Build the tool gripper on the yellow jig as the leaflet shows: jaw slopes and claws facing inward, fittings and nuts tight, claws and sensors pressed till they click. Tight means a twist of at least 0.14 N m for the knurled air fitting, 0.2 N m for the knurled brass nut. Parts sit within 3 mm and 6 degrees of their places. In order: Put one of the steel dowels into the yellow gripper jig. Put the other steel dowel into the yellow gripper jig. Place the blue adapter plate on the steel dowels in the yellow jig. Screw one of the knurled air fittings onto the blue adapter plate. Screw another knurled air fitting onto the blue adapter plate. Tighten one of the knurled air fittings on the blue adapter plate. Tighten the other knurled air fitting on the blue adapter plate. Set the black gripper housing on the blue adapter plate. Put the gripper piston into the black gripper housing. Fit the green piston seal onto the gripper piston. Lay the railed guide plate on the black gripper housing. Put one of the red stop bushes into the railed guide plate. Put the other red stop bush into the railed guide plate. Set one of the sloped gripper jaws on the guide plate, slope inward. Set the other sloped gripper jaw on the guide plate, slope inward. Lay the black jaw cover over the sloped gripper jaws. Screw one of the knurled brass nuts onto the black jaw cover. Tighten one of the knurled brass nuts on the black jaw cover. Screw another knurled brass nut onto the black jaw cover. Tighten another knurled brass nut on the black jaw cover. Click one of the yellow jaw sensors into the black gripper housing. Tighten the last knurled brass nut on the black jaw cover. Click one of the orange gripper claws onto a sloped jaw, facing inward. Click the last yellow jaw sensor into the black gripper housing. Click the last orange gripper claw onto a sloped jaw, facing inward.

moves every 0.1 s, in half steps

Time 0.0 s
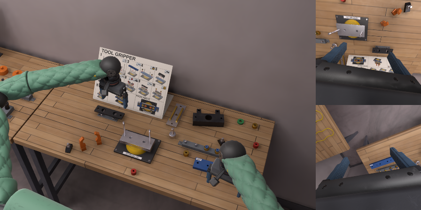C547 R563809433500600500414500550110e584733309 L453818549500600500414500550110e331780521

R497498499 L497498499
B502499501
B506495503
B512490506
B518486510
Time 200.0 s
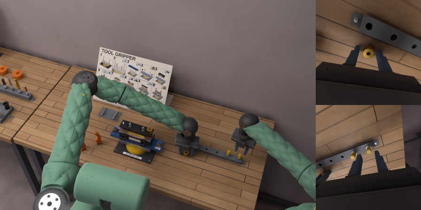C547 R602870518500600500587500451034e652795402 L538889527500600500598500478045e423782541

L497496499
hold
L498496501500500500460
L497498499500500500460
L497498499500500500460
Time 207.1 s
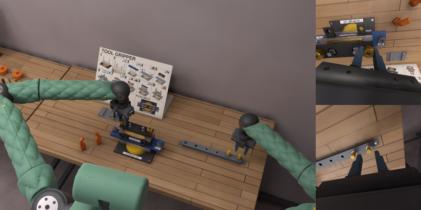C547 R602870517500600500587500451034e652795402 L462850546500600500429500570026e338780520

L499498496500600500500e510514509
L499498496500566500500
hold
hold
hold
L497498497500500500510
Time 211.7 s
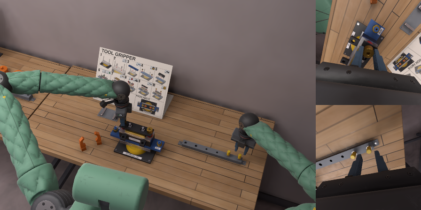C547 R602870518500600500587500451034e652795402 L462849546500600500508500600026e343759516

hold
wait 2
L499498496500526500500
L499498496500570500500e506514511
L499498496500600500500
L499498496500614500500e505522513
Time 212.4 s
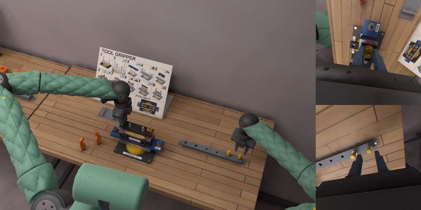C547 R602870518500600500587500451034e652795402 L462849546500600500547500588026e342762517

L499498496500616500500
L499498496500616500500e505522513
L499498496500616500500
L499498496500614500500e504520511
L499498496500612500500
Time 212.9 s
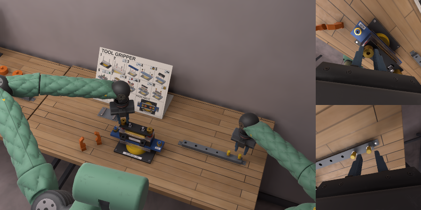C547 R602870518500600500587500451034e652795402 L462850546500600500600500503026e341767518

L499498496500614500500e506518511
L499498496500614500500
L499498496500614500500e506518511
L497498497500614500500
L497498497500616500500e508518510
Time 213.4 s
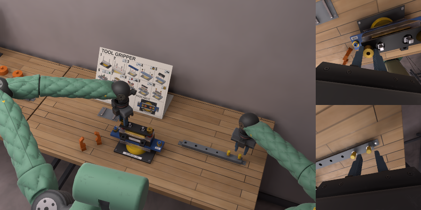C547 R602870517500600500587500451034e652795402 L462850546500600500554500416026e340771519

L497498497500616500500
L497498497500616500500e508516510
L497498497500614500500
L497498497500614500500e510512509
L497498497500614500500
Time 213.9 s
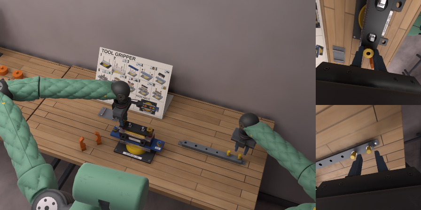C547 R602870517500600500587500451034e652795402 L462850546500600500455500411026e339775520

L497498497500614500500
L497498497500616500500e510514509
L497498497500614500500
L497498497500614500500
L497498497500616500500e510514509
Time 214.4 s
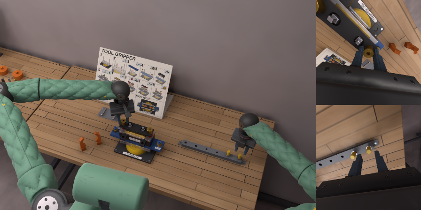C547 R602870517500600500587500451034e652795402 L462850546500600500400500492026e338779520

L497498497500616500500
L499498496500616500500e510512509
L499498496500614500500
L499498496500616500500e510512509
L497498497500590500500
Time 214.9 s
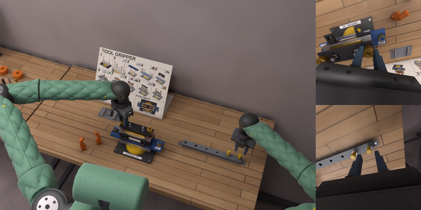C547 R602870518500600500587500451034e652795402 L462850546500600500442500582026e338781521

L497498497500548500500
hold
hold
L499498496500500500510
L499498496500500500505
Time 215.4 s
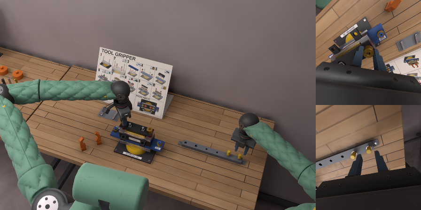C547 R602870517500600500587500451034e652795402 L462850546500600500460500592026e338782521

hold
hold
L497496499500494500500
L497496499500454500500
L499498498502412499500e510492505
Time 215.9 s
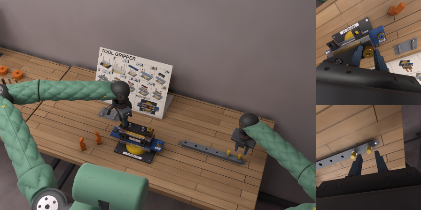C547 R602870518500600500587500451034e652795402 L461850546500600500441500580031e338782521

L499498498502392499500
L499496498500390500500e515488505
L499498498500386500500
L499496498500388500500e510490505
L499498498499386498500
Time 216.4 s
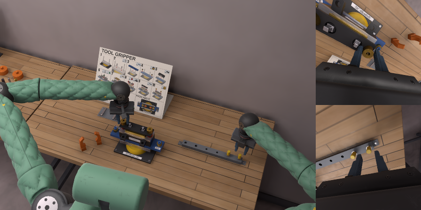C547 R602870518500600500587500451034e652795402 L461850546500600500400500492031e338779520

L499496498499384498500e512490504
L499498498500386500500
L499496498500386500500e515488505
L499498498500388500500
L497496499500386500500e512488504
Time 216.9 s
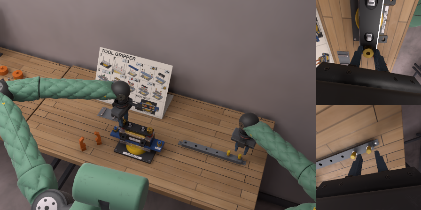C547 R602870517500600500587500451034e652795402 L462850546500600500457500410031e339775520

L497498499500388500500
L499496498502388499500e514484503
L499498498502386499500
L499498498500388500500e512488504
L497498499500388500500
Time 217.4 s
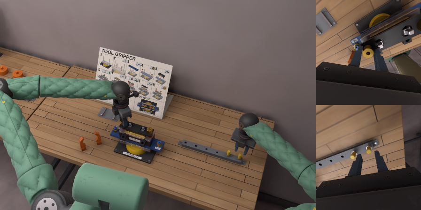C547 R602870517500600500587500451034e652795402 L462850546500600500555500417031e340772519

L497496499500386500500e514486503
L499496496500388500500
L499496498500390500500e517484505
L499498498500388500500
L499498498502388499500e514484503
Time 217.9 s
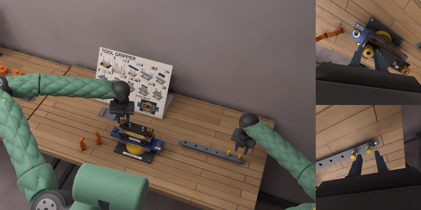C547 R602870517500600500587500451034e652795402 L462850546500600500600500504031e341768518

L499498496500386500500
L499496498500386500500e516482503
L497498499500386500500
L497498499500386500500e518480502
L499496498500388500500
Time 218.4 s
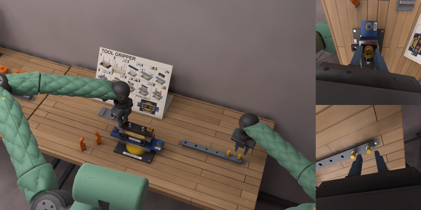C547 R602870517500600500587500451034e652795402 L461850546500600500547500589031e342763517

L499496498500396500500
L499496498500434500500
L497498499500472500500
hold
L499498496500500500469
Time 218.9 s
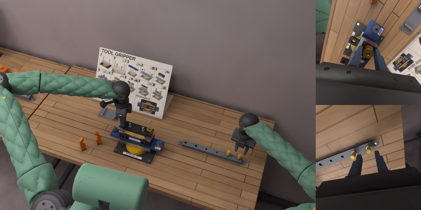C547 R602870517500600500587500451034e652795402 L461850546500600500508500600031e343760516

hold
L499498498
hold
L499498496500508500500e511498507
L499498496500548500500e510506509
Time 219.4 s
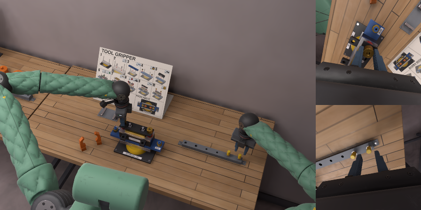C547 R602870517500600500587500451034e652795402 L462850546500600500514500599026e343760516

L499498496500590500500
L499498496500608500500e505524513
L499498496500614500500
L499498496500612500500e507520513
L499498496500614500500
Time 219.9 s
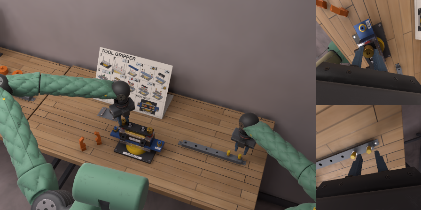C547 R602870518500600500587500451034e652795402 L462850546500600500590500544026e341765518

L499498496500614500500e507520513
L499498496500616500500
L499498496500616500500e506520511
L499498496500614500500
L499498496500614500500e506518511
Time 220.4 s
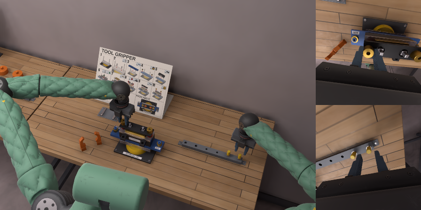C547 R602870517500600500587500451034e652795402 L462850546500600500583500445026e340770519

L497498497500614500500
L497498497500616500500e508516510
L497498497500614500500
L497498497500616500500e508516510
L497498497501616502500
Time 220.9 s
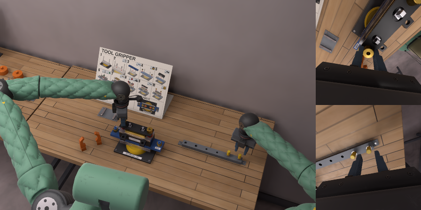C547 R602870517500600500587500451034e652795402 L462850546500600500495500400026e339773519

L497498497500614500500e508516510
L497498497500614500500
L497498497500616500500e510514509
L497498497500616500500
L497498497500614500500e510514509
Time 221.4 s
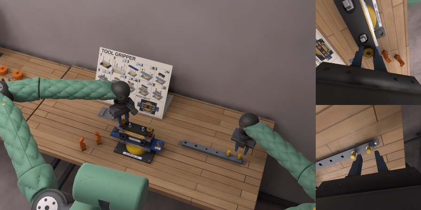C547 R602870517500600500587500451034e652795402 L462850546500600500412500453026e339777520

L497498497500616500500
L497498497500616500500e510514509
L497498497500614500500
L499498496500614500500e510512509
L499498496500616500500
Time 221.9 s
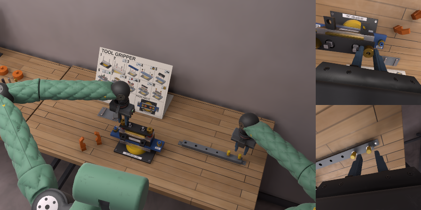C547 R602870518500600500587500451034e652795402 L462850546500600500415500552026e338780520

L499498496500614500500e510512509
L497498497500606500500
L497498497500570500500
hold
hold
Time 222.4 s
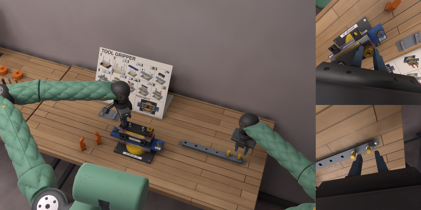C547 R602870517500600500587500451034e652795402 L462850546500600500460500592026e338782521

hold
L499498496500502500510
L499498496500502500505
hold
hold
L499496498500474500500
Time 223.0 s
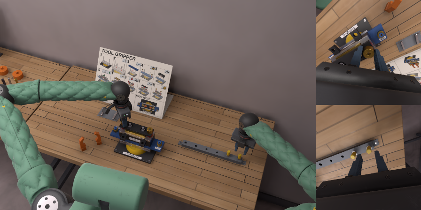C547 R602870517500600500587500451034e652795402 L461850546500600500459500591031e338782521

L500496500500430500500e510492505
L500498500502400499500
L499498498502390499500e512488504
L499498496500386500500
L497496499500390500500e510490505
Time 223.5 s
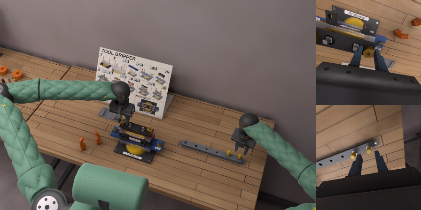C547 R602870517500600500587500451034e652795402 L462850546500600500402500521031e338780521

L497496499500388500500
L499496498499388498500e512490504
L499498498499386498500
L499498498500388500500e510490505
L499496498500388500500
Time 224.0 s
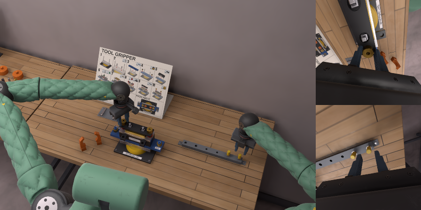C547 R602870517500600500587500451034e652795402 L462850546500600500431500427031e339777520

L499496498500386500500e512488504
L497498499500388500500
L499498498500388500500e512488504
L499496498502388499500
L499496496502390499500e514484503
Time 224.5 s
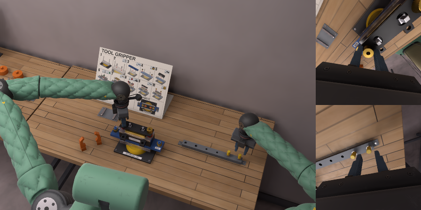C547 R602870517500600500587500451034e652795402 L462850546500600500528500404031e339773519

L497498497500388500500
L497496499500388500500e515488505
L499498498500390500500
L499498498500388500500e517486505
L499498498500384500500
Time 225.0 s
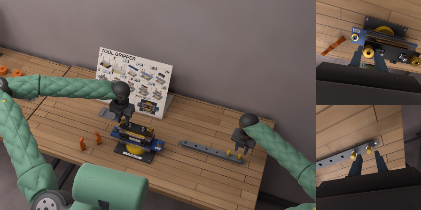C547 R602870518500600500587500451034e652795402 L461850546500600500597500474031e340769519

L499496498500388500500e514484503
L499496498500388500500
L497498499500386500500e516482503
L499498498502388499500
L499498498502386499500e516482503
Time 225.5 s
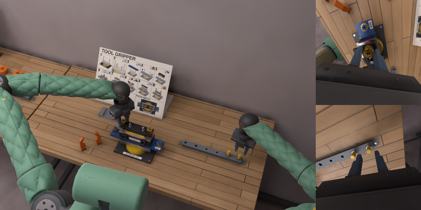C547 R602870517500600500587500451034e652795402 L462850546500600500571500570031e341765517

L499496498500388500500
L497496499500388500500e518482504
L499498498500414500500
L499496498500456500500
hold
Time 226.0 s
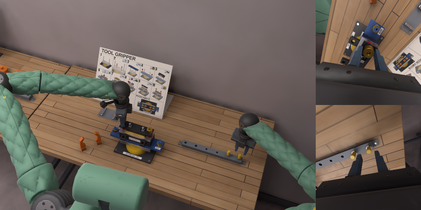C547 R602870517500600500587500451034e652795402 L462850546500600500508500600031e343760517

hold
L497498497500500500469
hold
hold
L499498498
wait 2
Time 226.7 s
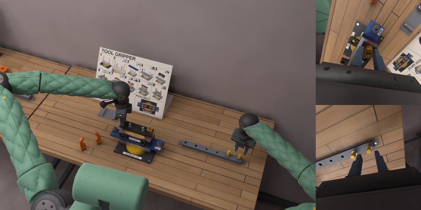C547 R602870518500600500587500451034e652795402 L461850546500600500508500600026e343760517

L499498496500524500500
L499498496500568500500e508514510
L499498496500602500500
L499498496500614500500e507522513
L499498496500616500500
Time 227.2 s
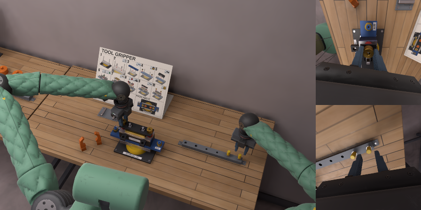C547 R602870518500600500587500451034e652795402 L461850546500600500565500576026e342764517

L499498496500614500500e507520513
L499498496500614500500
L499498496500614500500e508520512
L498498494500616500500
L498498494501616502500e508518512
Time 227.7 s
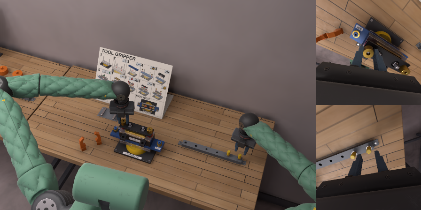C547 R602870517500600500587500451034e652795402 L462850546500600500599500484026e340769518

L498498494501618502500
L498498494499616503500e508516512
L496498495499612503500
L496498495501614502500e510516511
L497498497500614500500
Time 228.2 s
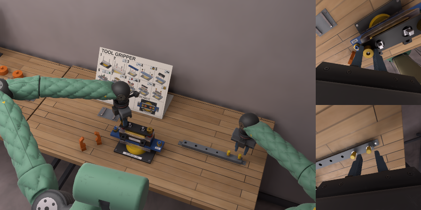C547 R602870517500600500587500451034e652795402 L462850546500600501536500407026e339773519

L497498497500616500500e508514510
L497498497501616502500
L497498497501614502500e508514510
L497498497500614500500
L497498497500616500500e507514508
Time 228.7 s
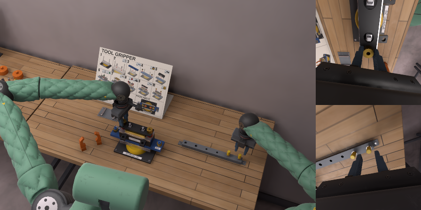C547 R602870517500600500587500451034e652795402 L462850546500600500437501422026e339776520

L497498497500614500500
L497498497501612502500e508516510
L497498499501616502500e508514510
L497498499500614500500
L497498499500614500500e507512508
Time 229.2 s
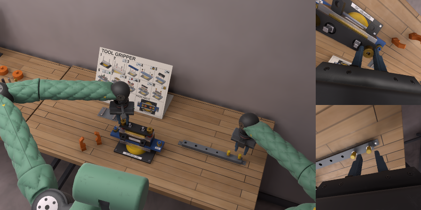C547 R602870517500600500587500451034e652795402 L462850546500600500401500514026e338780520

L497498499501612502500
L497498499501616502500e510510509
L499498498501612502500
L499498498500590500500
L499498498500544500500
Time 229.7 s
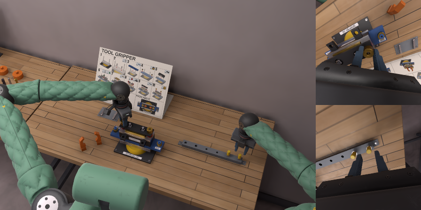C547 R602870518500600500587500451034e652795402 L461850546500600500456500590026e338782521

hold
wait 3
L499498498500500500510
L499498498500500500505
hold
hold
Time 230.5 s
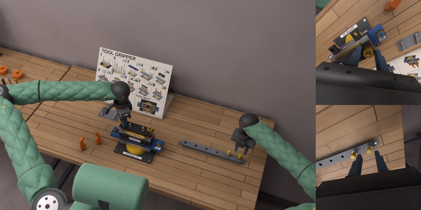C547 R602870518500600500587500451034e652795402 L462850546500600500461500592031e338783521

R499506498 L499496496500476500500e510492505
R501524497 L499496496500432500500
R503538497 L499496498500400500500e510492505
R501544497500502500500 L499498498500392500500
R500538500 L499496498500392500500e515490505
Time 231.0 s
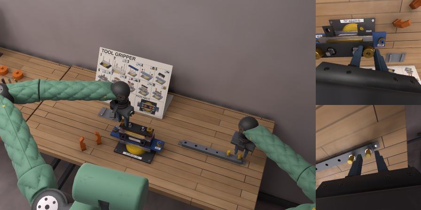C547 R602878517500600500587500451034e652798403 L462850546500600500415500552031e338781521

R499528498 L497498499500388500500
R497512499 L497498499500388500500e515490505
L499498498502388499500
R497496499502500499466 L499496498502390499500e510492505
L499498498500388500500
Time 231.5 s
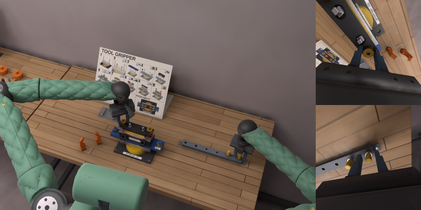C547 R602882517500600500587500450034e652800404 L461850546500600500411500454031e338778520

L499496498500390500500e510490505
L499496498500388500500e512486504
L499496498502388499500
L497498499500388500500e512488504
L497498499499388498500
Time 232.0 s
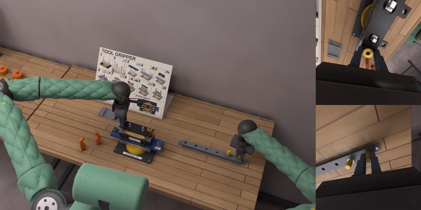C547 R602882517500600500587500450014e652800403 L462850546499600500492500400031e339774520

L499496498501388497500e514488503
R499486498 L499498496500388500500
R499468498 L499496498500388500500e515486505
R499454498 L497498499500390500500
R499446498 L497498499500390500500e514486503
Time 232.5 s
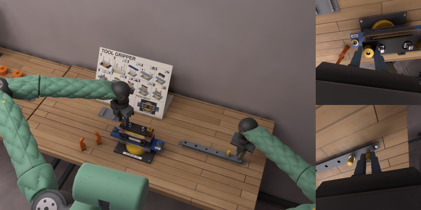C547 R602877518500600501587500450014e653798403 L462850546500600500581500441031e340771519

R499456496e495484510 L499498496500390500500
L499496498500390500500
L499496498500390500500e517486505
L499498498500388500500
L499496498500388500500e516482503
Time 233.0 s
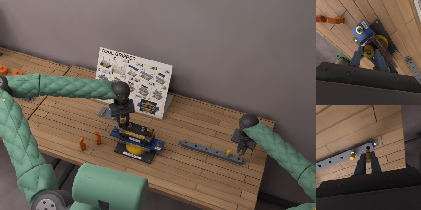C547 R602872517500600500587500450014e652795402 L462850546500600500592500538031e341766518

L499498498500390500500
L497498499500388500500
L497496499500388500500e518482504
L497496499500414500500
L499498498500458500500
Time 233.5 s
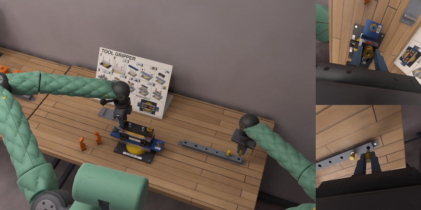C547 R602871517500600500587500450014e652795402 L461850546500600500523500597031e342761517

hold
hold
L499496496500500500469
L499496496
hold
